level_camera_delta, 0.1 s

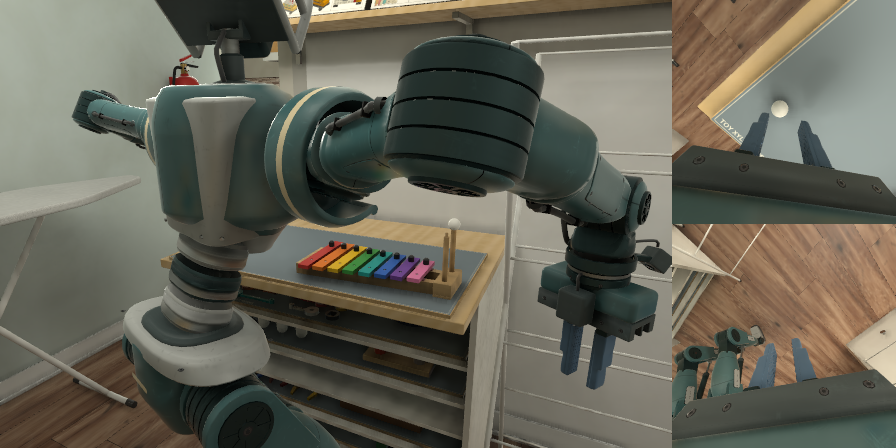R 291 334 481, 0 100 0, 49 0 -87, 23. L -370 395 1285, 0 100 1, 98 -1 20, 42. Base. Camera 460, -1 29 96, 100 2 0

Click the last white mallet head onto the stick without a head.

R500500500 L493507504500500500500 B500500500
